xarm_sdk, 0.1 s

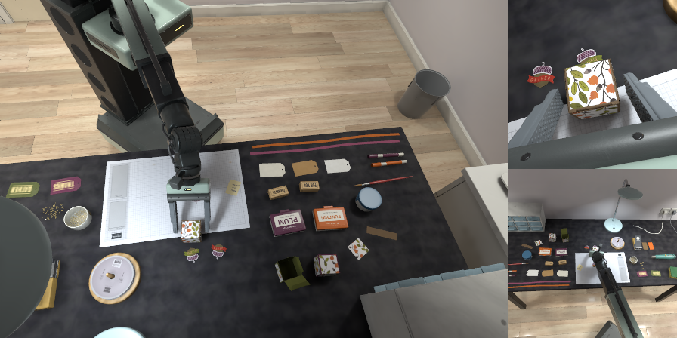R 724 -447 40, 42 -52 -75, -78 -62 0, 77. Camera 958 -567 855, -22 41 -88, 81 59 7
arm.set_servo_cartesian([724.5, -446.8, 39.7, -179.9, -41.8, -51.4])
arm.set_gripper_position(593)

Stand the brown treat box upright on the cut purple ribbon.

arm.set_servo_cartesian([731.0, -455.4, 29.0, -179.5, -38.3, -52.2])
arm.set_gripper_position(570)
